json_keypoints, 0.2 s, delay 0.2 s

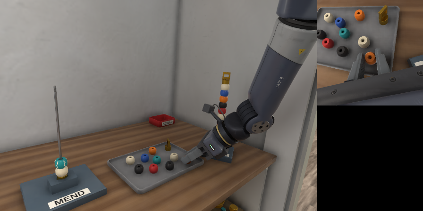R 501 -119 22, 62 35 -70, 50 -87 0, 24. Base. Camera 104 268 314, 80 -55 -24, -56 -83 4
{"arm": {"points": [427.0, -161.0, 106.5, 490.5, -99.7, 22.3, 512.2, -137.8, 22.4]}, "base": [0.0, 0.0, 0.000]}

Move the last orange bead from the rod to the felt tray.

{"arm": {"points": [426.9, -160.4, 105.7, 488.0, -94.5, 21.4, 515.1, -143.0, 21.5]}, "base": [-0.1, 0.1, 0.000]}
